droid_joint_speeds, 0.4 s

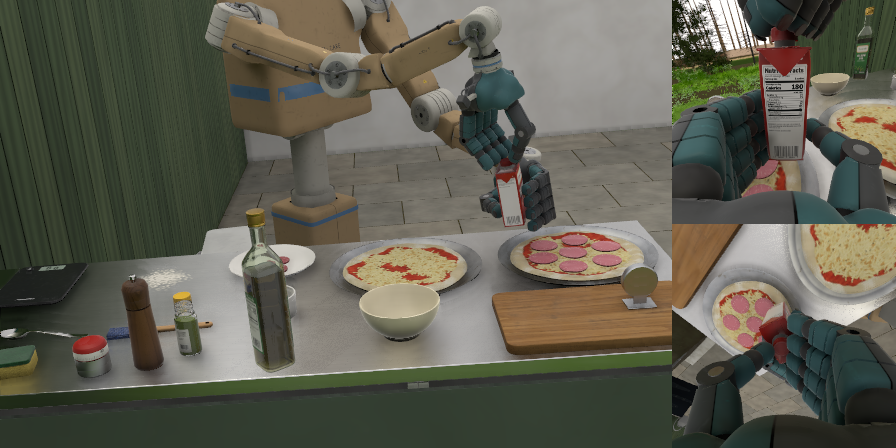R joints 72 3 45 19 -106 -163, 707 -51 246, 8 13 -99, -99 -6 -9, 16, tips 0 -27 180, 43 15 184, 14 15 184, -14 15 184, -43 15 184. L joints 36 3 44 100 -52 -20, 718 -26 115, 52 -85 -7, -85 -51 -14, 41, tips 0 38 180, 43 -29 183, 14 -29 183, -14 -29 183, -43 -29 183. Torso joints 669. Camera 1755 -1454 741, -71 62 -34, 68 73 -10

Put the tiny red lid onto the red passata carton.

[-0.01, 0.00, 0.01, 0.00, 0.00, 0.00, 0.93, 0.000, 0.000, 0.000, 0.000, 0.000, 0.000, 0.000, 0.000, 0.000, 0.000, 0.000, 0.000, 0.000, 0.000, 0.000, 0.00, 0.00, -0.02, 0.01, 0.00, -0.02, 0.83, 0.000, 0.000, 0.000, 0.000, 0.000, 0.000, 0.000, 0.000, 0.000, 0.000, 0.000, 0.000, 0.000, 0.000, 0.000, 0.000]
